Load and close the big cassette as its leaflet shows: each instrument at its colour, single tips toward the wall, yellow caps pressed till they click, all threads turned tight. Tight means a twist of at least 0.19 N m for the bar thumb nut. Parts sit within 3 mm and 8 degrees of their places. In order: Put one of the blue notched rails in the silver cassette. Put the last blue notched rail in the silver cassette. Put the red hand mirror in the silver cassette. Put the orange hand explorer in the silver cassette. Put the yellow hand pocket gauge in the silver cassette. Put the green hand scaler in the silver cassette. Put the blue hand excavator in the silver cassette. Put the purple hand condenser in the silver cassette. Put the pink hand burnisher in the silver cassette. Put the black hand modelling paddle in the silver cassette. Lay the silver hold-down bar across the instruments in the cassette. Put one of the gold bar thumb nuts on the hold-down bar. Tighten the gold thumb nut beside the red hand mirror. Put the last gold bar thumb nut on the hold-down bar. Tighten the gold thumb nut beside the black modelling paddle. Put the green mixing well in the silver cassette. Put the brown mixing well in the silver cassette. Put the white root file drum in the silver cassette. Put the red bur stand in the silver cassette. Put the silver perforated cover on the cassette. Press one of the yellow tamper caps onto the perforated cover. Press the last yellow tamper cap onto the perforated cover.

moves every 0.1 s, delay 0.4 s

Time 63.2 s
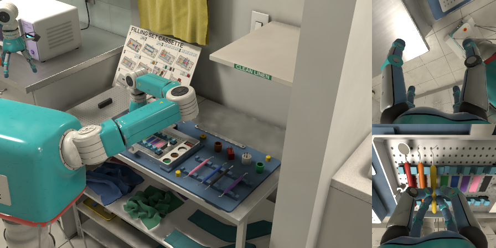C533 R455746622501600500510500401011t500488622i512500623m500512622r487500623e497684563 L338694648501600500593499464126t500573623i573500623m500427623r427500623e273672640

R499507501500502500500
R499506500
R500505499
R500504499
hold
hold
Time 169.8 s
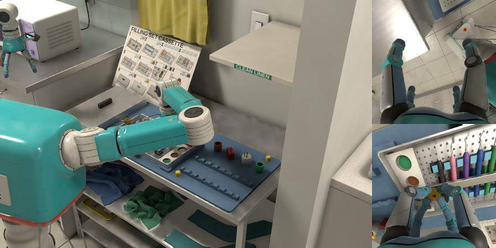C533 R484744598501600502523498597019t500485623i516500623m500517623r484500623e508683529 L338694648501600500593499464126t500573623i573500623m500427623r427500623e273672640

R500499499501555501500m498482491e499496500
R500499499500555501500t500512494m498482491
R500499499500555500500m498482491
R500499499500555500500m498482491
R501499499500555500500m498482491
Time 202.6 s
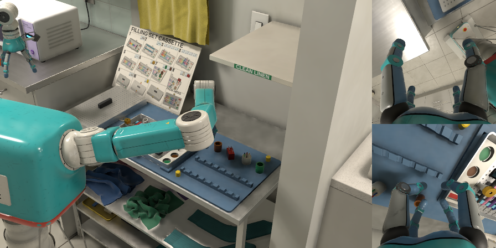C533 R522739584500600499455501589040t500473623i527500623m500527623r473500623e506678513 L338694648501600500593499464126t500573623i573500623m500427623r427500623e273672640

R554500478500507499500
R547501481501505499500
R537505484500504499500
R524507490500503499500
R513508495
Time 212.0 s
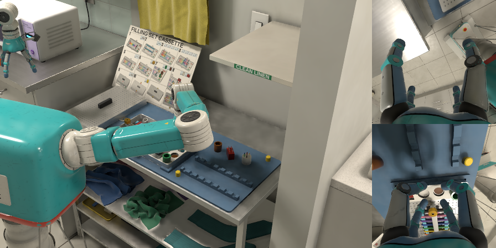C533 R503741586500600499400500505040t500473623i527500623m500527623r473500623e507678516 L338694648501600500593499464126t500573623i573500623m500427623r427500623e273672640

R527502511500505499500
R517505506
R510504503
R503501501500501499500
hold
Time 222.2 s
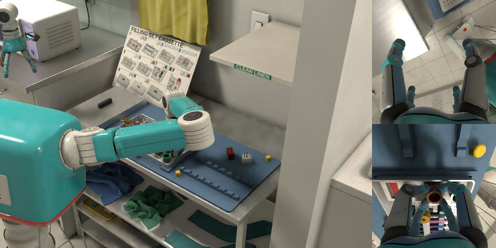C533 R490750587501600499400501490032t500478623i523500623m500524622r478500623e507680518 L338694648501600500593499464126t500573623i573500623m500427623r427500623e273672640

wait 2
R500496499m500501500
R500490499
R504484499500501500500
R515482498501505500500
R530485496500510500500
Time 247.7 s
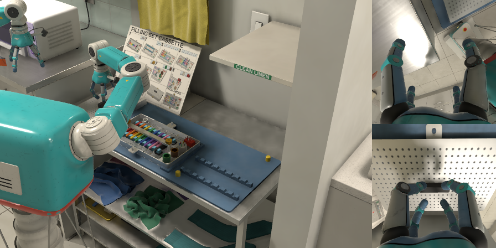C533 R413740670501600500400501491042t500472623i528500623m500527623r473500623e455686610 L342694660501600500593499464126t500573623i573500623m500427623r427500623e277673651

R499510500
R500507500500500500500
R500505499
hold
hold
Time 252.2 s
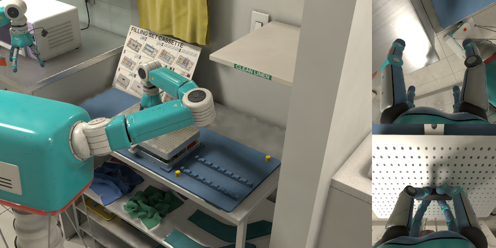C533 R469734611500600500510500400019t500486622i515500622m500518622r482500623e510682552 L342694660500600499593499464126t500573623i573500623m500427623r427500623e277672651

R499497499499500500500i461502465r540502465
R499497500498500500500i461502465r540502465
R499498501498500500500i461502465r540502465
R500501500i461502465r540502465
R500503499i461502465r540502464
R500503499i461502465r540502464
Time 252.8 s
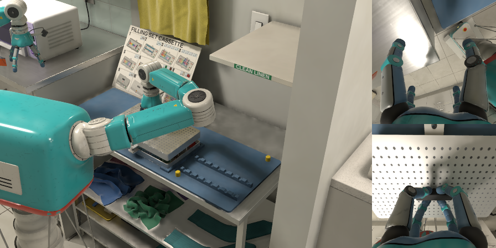C533 R469734611500600499510499400019t500486622i515500622m500518622r482500623e510682553 L342694660500600500593499464126t500573623i573500623m500427623r427500623e277672651

R499503499i461502465m499460464r540502464
R499504499i461502465m499460464r540502464
R499503499i461502465m499460464r540502464
R500501499i461502465m499460464r540502464
R500500499i461502465m499460464r540502464
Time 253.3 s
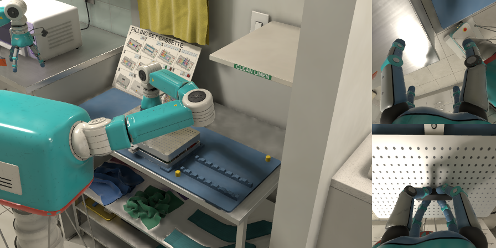C533 R469737612500600497510497401019t500486622i515500622m500518622r482500622e510683553 L342694660501600500593499464126t500573623i573500623m500427623r427500623e277672651

Ri461502465m499460464r540502464
Rt500526482i461502465m499460464r540502465
Ri461502465m499460464r540502465
Ri461502465r540502464
R499499499t500519488i466502473m499466475r536502473
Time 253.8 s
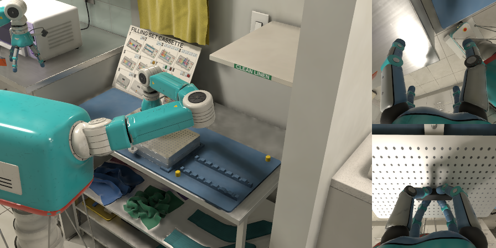C533 R469739612500600497510497401019t500486622i515500622m500518622r482500622e510684554 L342694660501600500593499464126t500573623i573500623m500427623r427500623e277672651

Rt500506498i490503496m499481490r512503495
Rt500476507i535502507m500514506r468502506
Rt500453504i564500498m500539505r430500493
Rt500449500i570500489m500548502r426500485
Rt500468496m500540496
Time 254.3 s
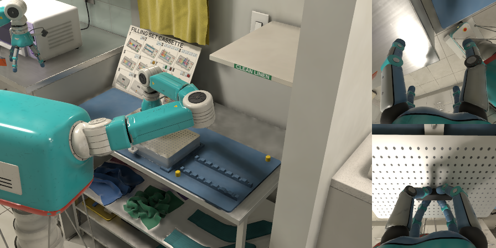C533 R469739612500600498510497401019t500485622i515500622m500518622r482500623e510684554 L342694660501600500593499464126t500573623i573500623m500427623r427500623e277672651

Rt500484495i522500487m500524494 L500498499
R500498499t500492497i510500493r491500493
Ri509500493
R500494499t500510500m500493499
R500487499t500513500m500488500
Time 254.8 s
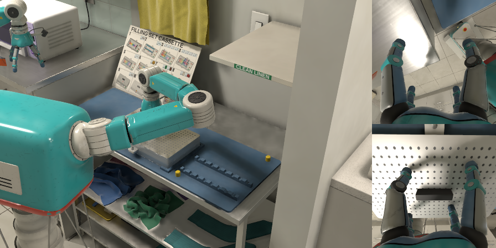C533 R468740612500600497510497401119t500432625i585500617m500564626r410500613e510684554 L342694660501600499593499464126t500573623i573500623m500427623r427500623e277672651

R510484497500503500500t500512500m500489500
R525487493500508501500t500508499i501500499m500489499
R540491488500514502500t500506500m500489500
R551495484501520502500t500505500m500488500
R558497483501525502500t500505500m500488500
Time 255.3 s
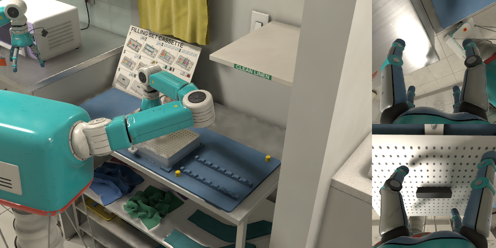C533 R469736611500600497509497400110t500438624i596500609m500562624r403500608e510682552 L342694660501600500593499464126t500573623i573500623m500427623r427500623e277672651

R560498483501528503500t500507500m500488500
R561499482501530503500t500508500m500488500
R562499482502532502500t500508500m500488500
R562498482503533502500t500508500m500488500
R561498482503533502500t500508500m500488500
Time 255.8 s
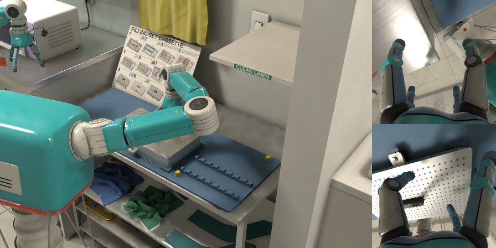C533 R495733604496600499474498403084t500448623i595500610m500545623r403500608e512679532 L342694660501600500593499464126t500573623i573500623m500427623r427500623e277672651

R561499482503533501500t500512500m500488500
R562499482502533501500t500512500m500494500
R562498482503533501500t500513500m500495500
R561499483503532500500t500505499m500494498
R560501482503529499500t500513495i499500500m500479491r502500502
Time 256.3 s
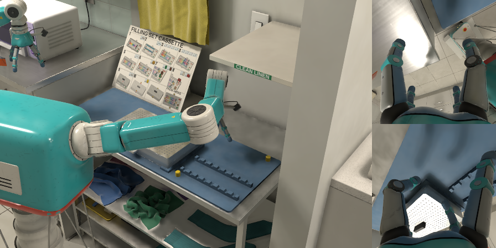C533 R529733595492599507423498436054t500461624i595500610m500528623r403500608e510678521 L342694660501600500593499464126t500573623i573500623m500427623r427500623e277672651

R558506483503526499500t500504499i501500499m500498499r501500500e505510521
R549514486502522499500t500512496i500500499m500487494r501500501
R534522491501517499500t500498502i503500497m500510504r499500499
R519525495501512499500t500498502r497500497
R508520497501508499500i502500498r498500498
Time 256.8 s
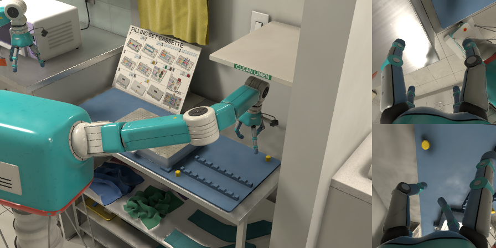C533 R563734585498599516400499490020t500478621i594500611m500512619r404500609e512682528 L342694660501600500593499464126t500573623i573500623m500427623r427500623e277673651

R503512499r498500498
R500504500500501499500r497500497
Ri505500496r497500497
R500498499
hold
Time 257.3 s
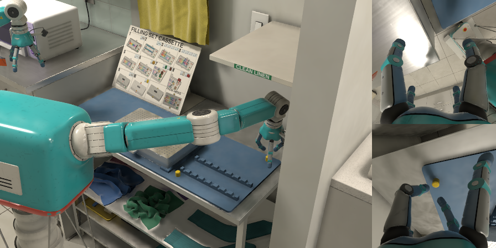C533 R576746582503598518401500516028t500479623i592500612m500520623r406500610e513688533 L342694660501600500593499464126t500573623i573500623m500427623r427500623e277673651

hold
hold
R499504500
R498509500501501501500
R499512500
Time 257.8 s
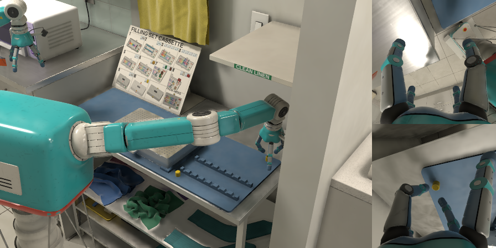C533 R576747582504598517401501516029t500478623i595500609m500521623r406500610e513688533 L343694660501600500593499464126t500573623i573500623m500427623r427500623e277673652

R500511499
R500508499
R499505499
hold
R500499500
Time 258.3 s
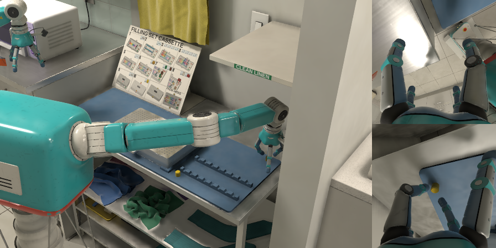C533 R576751582503598518401500517029t500478623i596500609m500521623r406500610e514690533 L342694660501600500593499464126t500573623i573500623m500427623r427500623e277673652

hold
hold
Rt500504500m500496500r498500498
hold
Rt500504500m500495500
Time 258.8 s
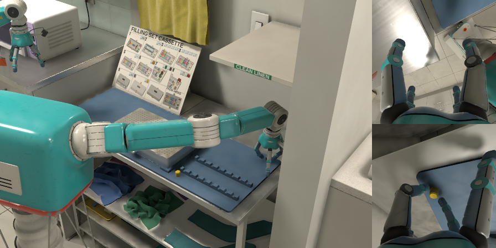C533 R576753582503598518401500517029t500478623i596500609m500521623r406500610e514691533 L342694660501600500593499464126t500573623i573500623m500427623r427500623e277673652

Rt500504500m500495500
Rt500504500m500495500
Rt500504500m500495500
Rt500505500m500495500
Rt500504498m500493496r498500498
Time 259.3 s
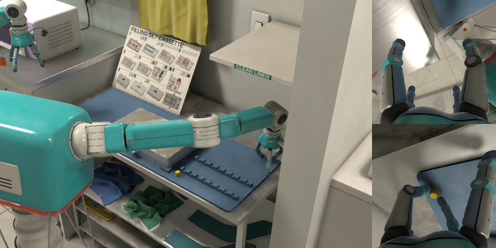C533 R576753582503598518401500517021t500483623i596500609m500517623r406500611e514691533 L342694660501600500593499464126t500573623i573500623m500427623r427500623e277673652

R500500499t500512493i498500502m500481488r501500500
Rt500519487i495500504m500471479r503500502
Rt500521486i493500506m500471479r504500503
R499498500m500471479r504500503
Ri495500504
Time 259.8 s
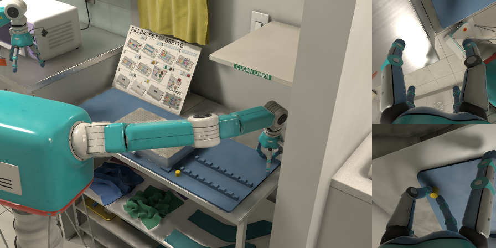C533 R576753582503598518401500517014t500486623i596500609m500513623r407500611e514691533 L342694660501600500593499464126t500573623i573500623m500427623r427500623e277673652

R500498499i495500504r501500501
R500499499
hold
R500497500
R500491500
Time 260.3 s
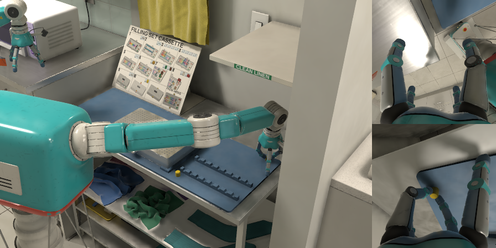C533 R576753582503598518401500517011t500487622i589500615m500512622r415500617e514691533 L342694660501600500593499464126t500573623i573500623m500427623r427500623e277673652

R499483500500498500500
R495473501500492500500
R490466504501485500500
R476467512501477500500
R462472521501470500500
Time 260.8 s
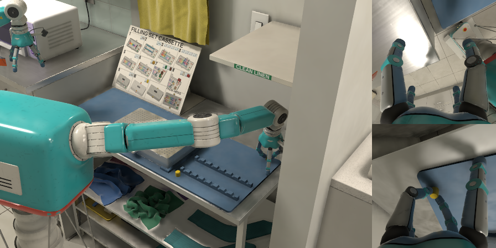C533 R576751582503598518401500517011t500487622i586500617m500512622r415500617e513689533 L343694660500600500593499464126t500573623i573500623m500427623r427500623e277673652

R452483527500464500500
R448493530501461500500
R446499530501458501500
R446499530501456501500
R446498531501454501500e501502518
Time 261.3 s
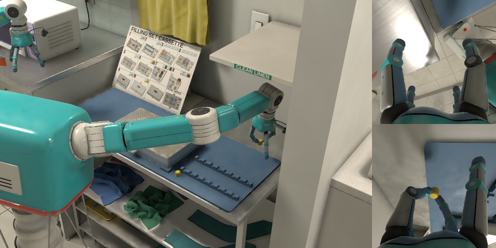C533 R563736589495598519403500476011t500487622i586500617m500512622r415500617e512683530 L342694660500600500593499464126t500573623i573500623m500427623r427500623e277673652

R447498531501454501500e500501523
R446499531500455501500
R446499531500455501500
R447498531501457501500
R447499530500459502500
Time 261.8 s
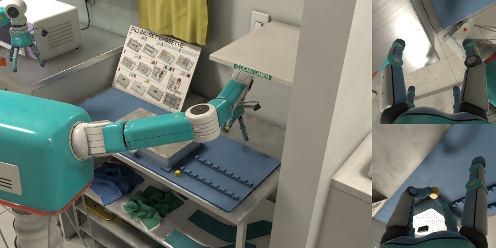C533 R533735606481598509452499412011t500488622i586500617m500512622r415500617e512683537 L343694660500600500593499464126t500573623i573500623m500427623r427500623e277673652

R448500529500463501500
R450501529500468501500
R458505523500475501500
R468509518500482500500
R482512510500489500500
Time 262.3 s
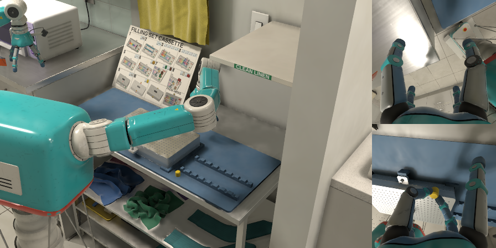C533 R504736623478597492532499405011t500488622i586500617m500512622r415500617e510687557 L342694660501600500593499464126t500573623i573500623m500427623r427500623e277673652

R493512504500495500500
R499507500500498500500
hold
hold
R500500498501501500500
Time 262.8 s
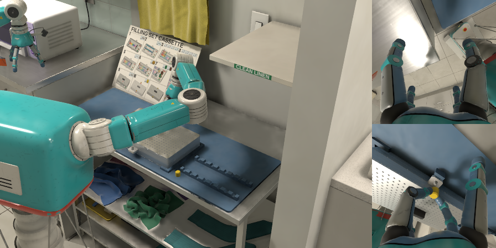C533 R486740633482597484564499423011t500488622i586500617m500512622r415500617e505691570 L342694660501600500593499464126t500573623i573500623m500427623r427500623e277673652

R500501497502501500500
R499501498
R499501499 L499499499
R500502500
R500503499
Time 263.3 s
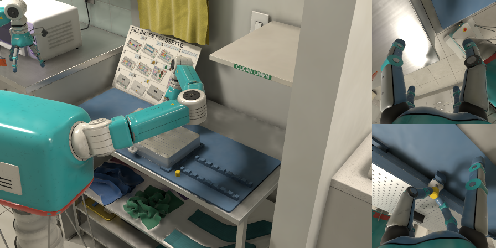C533 R486742633482597484565499424011t500488622i586500617m500512622r415500617e506692569 L342694660501600500593499464126t500573623i573500623m500427623r427500623e277673652

R500504499
R499505499
R499505499
R499504499
R499504499
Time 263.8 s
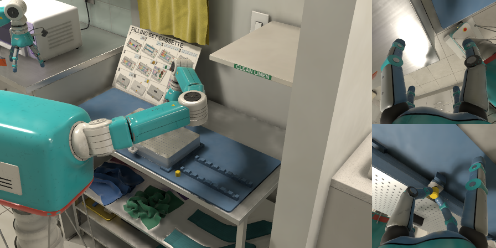C533 R486744633482597485564500424011t500488622i586500617m500512622r415500617e506693568 L342694660501600500593499464126t500573623i573500623m500427623r427500623e277673651

R499505499
R499505499
hold
R499502499
R499500499
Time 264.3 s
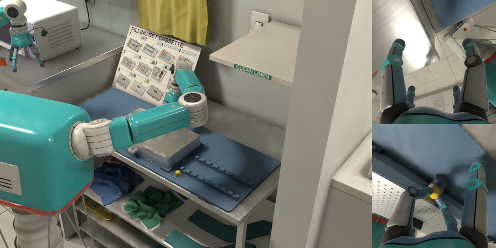C533 R486746633482597485564500423011t500488622i586500617m500513622r415500617e506694568 L342694659501600500593499464126t500573623i573500623m500427623r427500623e277673651

R500498499
R500496499
R500496499
R499496499
hold
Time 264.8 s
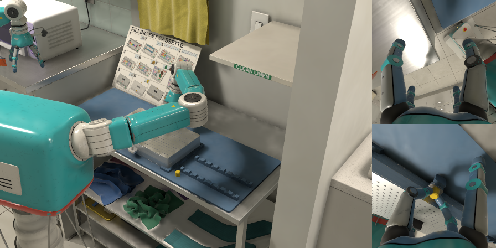C533 R486746633482597485564500423011t500488622i586500617m500513622r415500617e506693568 L342694660501600499593499464126t500573623i573500623m500427623r427500623e277673652

hold
Rt500511494m500484491
Rt500499500m500499500
Rt500499500m500501500
Rt500498500m500502500
Rt500497499m500503499
R500499499t500494500i503500498m500506499r497500498
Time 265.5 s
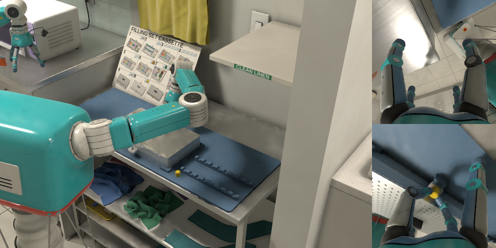C533 R486746633482597485564500423012t500487622i586500617m500513623r415500617e506693568 L342694660500600500593499464126t500573623i573500623m500427623r427500623e277673651

Ri506500496r495500496
Rr493500494
Ri504500497m500502501r494500495
hold
Ri503500497
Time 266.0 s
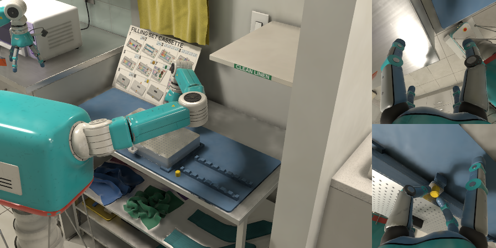C533 R486745633482597485564500424023t500481622i587500616m500518622r414500617e506693568 L342694660501600500593499464126t500573623i573500623m500427623r427500623e277673651

Ri504500497r496500497
hold
hold
Ri503500497r497500497
Ri503500497r497500497
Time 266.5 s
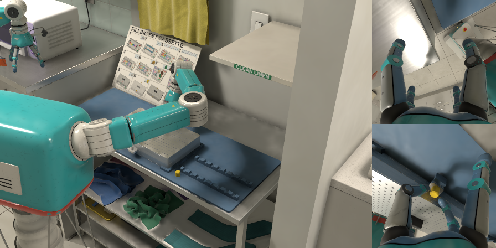C533 R486745633482597485564500423028t500479623i591500613m500521623r410500614e506693568 L342694660501600500593499464126t500573623i573500623m500427623r427500623e277673651

R500495499i503500497r497500497
R500488499r496500496
R500481500
R500476499e498486502
R500475499e498486502
R499480499
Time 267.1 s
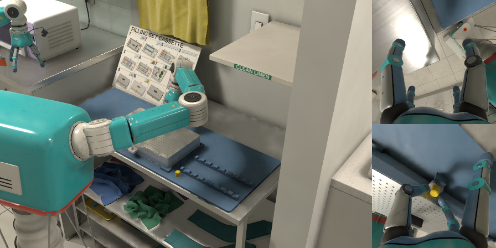C533 R486743633482597485564500423028t500479623i593500612m500521623r408500612e506692568 L342694660501600500593499464126t500573623i573500623m500427623r427500623e277673651

R499489499
R500493500
hold
hold
hold
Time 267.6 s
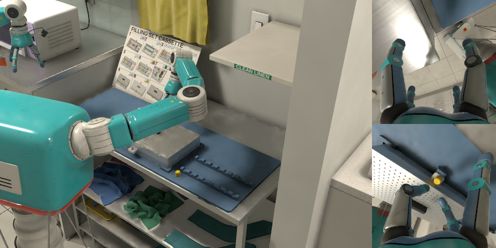C533 R486733633482597485564500423028t500479623i593500612m500521623r408500612e505687569 L342695660500600499593499464126t500573623i573500623m500427623r427500623e277672651

B496500499
B483500499
R499498497 B469500499
B460500500
B460500500
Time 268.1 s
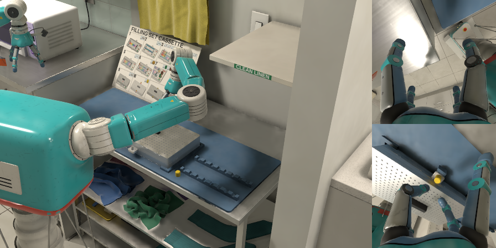C533 R486733632482597485564500423028t500479623i593500612m500521623r408500612e505687568 L342695659500600499593499464126t500573623i573500623m500427623r427500623e277672651

B469500500
B485500500
hold
hold
hold
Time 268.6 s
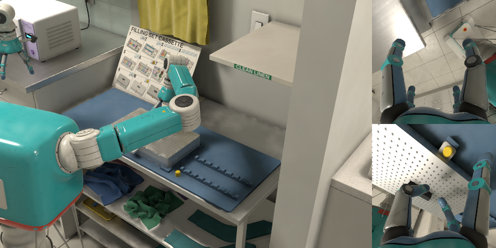C533 R479733614482597485564500423028t500479623i593500612m500521623r408500612e499687551 L336694641501600500593499464126t500573623i573500623m500427623r427500623e271672634

hold
hold
hold
hold
R501499492501499499500t500502501m500497500
